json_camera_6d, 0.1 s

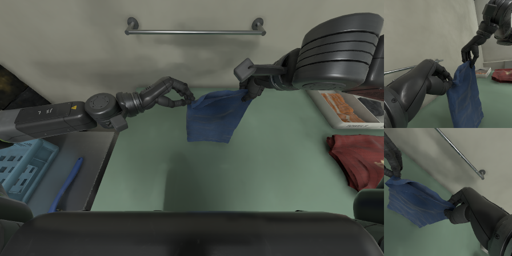R 159 -90 388, 0 47 88, -8 -88 47, 0, tips 15 46 121, 20 58 126, 4 55 125, -13 51 122, -28 53 109. L -11 -83 396, 80 22 55, -42 87 26, 0, tips 16 -47 122, 21 -59 126, 4 -53 125, -13 -51 121, -27 -53 110. Base. Head 0 54. Camera 574, 0 -55 -83
{"right": {"position": [0.159, -0.090, 0.388], "rotation": [-0.997, 0.070, -0.035, -0.078, -0.880, 0.469], "gripper": 0.000, "thumb": [0.015, 0.046, 0.121], "index": [0.020, 0.058, 0.126], "middle": [0.004, 0.055, 0.125], "ring": [-0.013, 0.051, 0.122], "little": [-0.028, 0.053, 0.109]}, "left": {"position": [-0.011, -0.083, 0.396], "rotation": [0.422, 0.441, -0.792, -0.419, 0.870, 0.261], "gripper": 0.000, "thumb": [0.016, -0.047, 0.122], "index": [0.021, -0.059, 0.126], "middle": [0.004, -0.053, 0.125], "ring": [-0.013, -0.051, 0.121], "little": [-0.027, -0.053, 0.110]}, "base": [0.000, 0.000, 0.000], "head": [0.001, 0.948]}

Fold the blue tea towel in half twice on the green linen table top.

{"right": {"position": [0.157, -0.090, 0.389], "rotation": [-0.997, 0.070, -0.034, -0.077, -0.879, 0.470], "gripper": 0.000, "thumb": [0.019, 0.066, 0.111], "index": [0.020, 0.041, 0.119], "middle": [0.004, 0.048, 0.121], "ring": [-0.013, 0.052, 0.122], "little": [-0.028, 0.053, 0.109]}, "left": {"position": [-0.012, -0.084, 0.397], "rotation": [0.422, 0.440, -0.792, -0.419, 0.870, 0.260], "gripper": 0.000, "thumb": [0.019, -0.067, 0.111], "index": [0.020, -0.042, 0.119], "middle": [0.004, -0.047, 0.121], "ring": [-0.013, -0.052, 0.121], "little": [-0.027, -0.054, 0.110]}, "base": [-0.014, -0.010, 0.000], "head": [-0.001, 0.948]}
